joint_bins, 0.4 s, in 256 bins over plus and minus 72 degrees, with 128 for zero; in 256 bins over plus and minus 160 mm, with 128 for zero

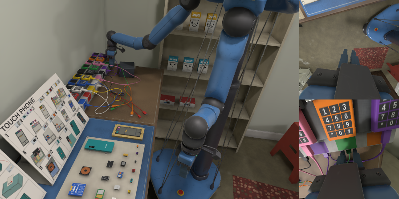R joints 49 32 58 0 -90 -26, 434 -623 49, 0 0 -100, -39 -92 0, 25. L joints 46 2 113 0 -115 -92, 324 468 112, 0 0 -100, -72 -70 0, 13. Torso joints 786. Base. Camera 656 936 792, -28 -78 -55, -96 28 8

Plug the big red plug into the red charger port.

125 120 158 128 107 120 67 128 128 128 128 128 128 36 128 128 128 128
